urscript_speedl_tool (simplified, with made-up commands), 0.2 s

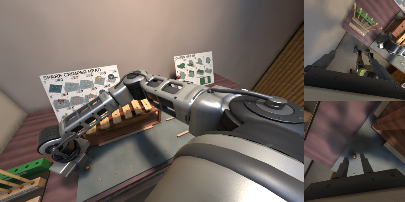R -274 474 147, 0 100 0, 29 0 96, 36. L -440 67 -63, 0 100 0, 70 0 72, 110. Base. Head -46 40. Camera 521, 0 64 76, 100 0 0

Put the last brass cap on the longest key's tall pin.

right: speedl(in_tool([-0.002, 0.001, 0.060, 0.00, 0.00, 0.00]), a=5)
right: rq_move(172)
left: speedl(in_tool([0.000, 0.000, 0.000, 0.00, 0.00, 0.00]), a=5)
left: rq_move(0)
set_base([0.000, 0.000, 0.00])
set_head([0.00, 0.00])
